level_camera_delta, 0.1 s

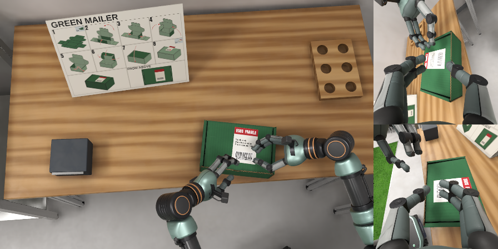R 214 1161 256, -82 57 3, 10 10 99, 17, tips 0 -19 146, 12 15 147, -12 14 147. L 127 1140 204, 69 54 49, -5 71 -71, 40, tips 0 29 146, 12 -28 147, -12 -28 147. Base. Camera 1322, 0 96 29, 100 0 0

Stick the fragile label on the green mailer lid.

R533472496500500500524t500490500i500513500m500513500 L500500500t500500500i500500500m500500500
